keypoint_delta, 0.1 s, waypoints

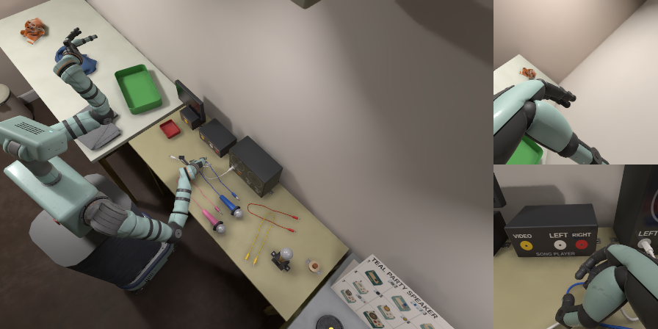R -194 1393 778, -36 71 60, 91 12 40, 14, tips 14 20 91, 14 58 92, 5 37 62. L -580 776 979, 52 1 86, 85 -15 -51, 81, tips 13 10 103, 18 -89 104, 3 -89 105. Base. Camera 1464, 5 88 48, 100 -6 0

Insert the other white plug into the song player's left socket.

R483504515477499478480500492t500500500i500500500m500501500 L500500500500500500501500501 B500500500
